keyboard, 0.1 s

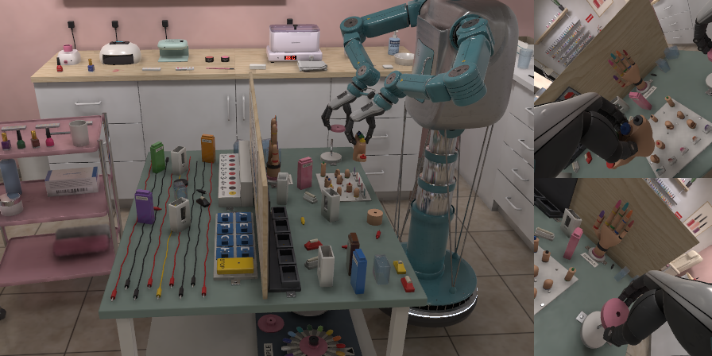R 267 773 1966, 0 100 0, -100 0 -3, 50, tips 15 12 125, 21 76 126, 4 76 125. L 309 718 1703, 0 100 0, 100 0 3, 25, tips 15 -25 124, 22 -64 125, 4 -65 125. Base. Camera 921, 0 45 89, 100 0 0

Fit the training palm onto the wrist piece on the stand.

R> x15 L> x15 B 3 -7 0.3
